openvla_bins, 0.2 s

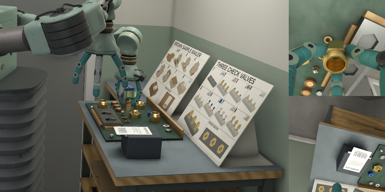R -127 -32 1351, -8 97 25, 0 -25 97, 142, tips 0 -82 147, 71 41 147, -71 41 147. L -69 24 1801, -7 97 25, -37 21 -91, 29, tips 0 21 146, 20 -12 146, -21 -12 146. Base. Camera 572, 7 -97 -25

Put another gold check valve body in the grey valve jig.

128 128 128 128 128 128 255 128 128 128 128 128 128 128 128 128 100 126 143 129 117 125 26 128 128 128 128 128 128 128 128 128 128 128 128
